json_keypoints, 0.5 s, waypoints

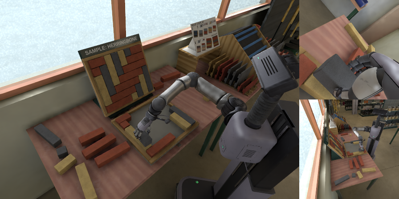R 521 -35 919, 0 0 -100, 71 71 0, 42, tips 12 12 105, 18 67 105, 4 67 105, -11 67 102. Base. Camera 453 564 1720, 6 -75 -66, -99 -13 6
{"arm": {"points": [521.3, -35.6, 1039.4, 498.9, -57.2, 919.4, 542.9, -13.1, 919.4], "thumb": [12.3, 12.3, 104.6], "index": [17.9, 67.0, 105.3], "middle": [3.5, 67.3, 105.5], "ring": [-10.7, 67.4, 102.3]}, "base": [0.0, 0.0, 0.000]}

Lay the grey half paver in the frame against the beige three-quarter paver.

{"arm": {"points": [520.9, -35.3, 1041.4, 503.8, -51.8, 921.4, 537.4, -18.0, 921.4], "thumb": [14.2, 51.4, 90.2], "index": [17.2, 43.4, 99.4], "middle": [3.3, 53.6, 102.3], "ring": [-10.3, 61.7, 101.6]}, "base": [-96.3, -102.8, 0.051]}
